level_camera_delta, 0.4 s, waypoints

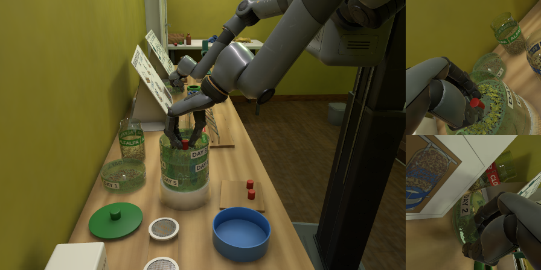R -120 440 1492, 20 86 47, -75 -17 64, 16, tips 17 31 123, 25 62 125, 6 64 124, -14 63 121. L -40 315 632, -6 100 -5, 99 6 -14, 11, tips 17 -32 123, 25 -60 125, 6 -58 125, -13 -54 121. Base. Camera 1273, 0 43 90, 100 -1 0

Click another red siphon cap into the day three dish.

R500500500500500500488t500505500i499490499m500493500r500493500 L500500500500500500505t500503500i500497500m500497500r500497500
